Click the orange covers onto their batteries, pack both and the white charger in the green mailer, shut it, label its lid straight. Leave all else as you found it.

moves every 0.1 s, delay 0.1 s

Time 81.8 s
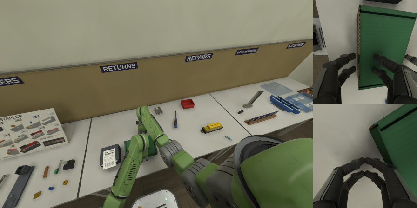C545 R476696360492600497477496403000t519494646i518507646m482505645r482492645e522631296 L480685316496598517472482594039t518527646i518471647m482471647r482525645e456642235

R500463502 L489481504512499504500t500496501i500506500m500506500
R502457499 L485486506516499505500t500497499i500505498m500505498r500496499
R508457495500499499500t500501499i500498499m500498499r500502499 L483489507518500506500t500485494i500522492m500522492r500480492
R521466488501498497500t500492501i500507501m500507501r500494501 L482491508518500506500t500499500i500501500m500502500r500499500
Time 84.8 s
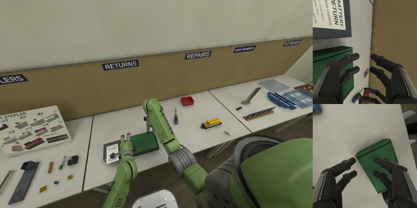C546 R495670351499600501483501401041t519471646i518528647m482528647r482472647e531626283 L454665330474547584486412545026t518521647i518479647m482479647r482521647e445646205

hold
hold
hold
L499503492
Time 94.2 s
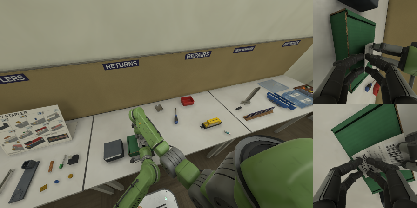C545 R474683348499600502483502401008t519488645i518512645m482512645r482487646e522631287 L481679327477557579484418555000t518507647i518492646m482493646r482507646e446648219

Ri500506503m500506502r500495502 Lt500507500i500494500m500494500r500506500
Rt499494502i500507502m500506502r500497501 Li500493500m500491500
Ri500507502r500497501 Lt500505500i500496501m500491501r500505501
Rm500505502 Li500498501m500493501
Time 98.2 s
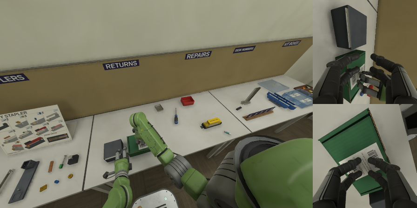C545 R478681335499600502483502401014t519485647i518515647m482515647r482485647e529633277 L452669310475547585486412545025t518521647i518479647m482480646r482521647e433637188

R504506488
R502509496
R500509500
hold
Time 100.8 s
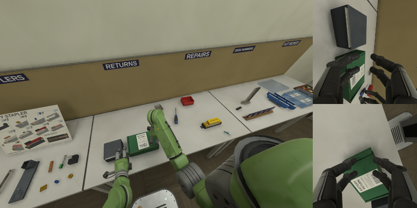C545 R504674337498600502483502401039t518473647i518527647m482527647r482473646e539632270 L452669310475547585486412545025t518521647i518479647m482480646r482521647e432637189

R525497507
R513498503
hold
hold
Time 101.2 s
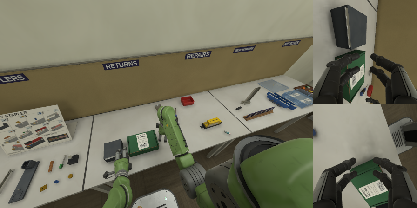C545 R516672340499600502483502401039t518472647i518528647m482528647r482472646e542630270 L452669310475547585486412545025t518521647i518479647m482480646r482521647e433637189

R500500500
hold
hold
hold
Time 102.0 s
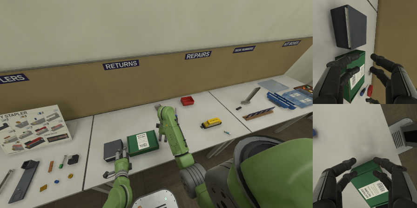C545 R516672340499600502483502401039t518472647i518528647m482528647r482472646e542630270 L452669310475547585486412545025t518521647i518479647m482480646r482521647e433637189

hold
hold
hold
hold
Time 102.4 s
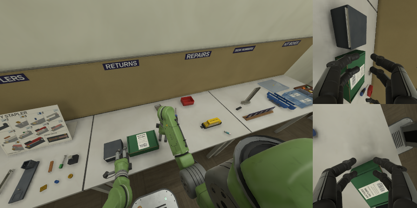C545 R516672340499600502483502401039t518472647i518528647m482528647r482472646e542630270 L452669310475547585486412545025t518521647i518479647m482480646r482521647e433637189

done
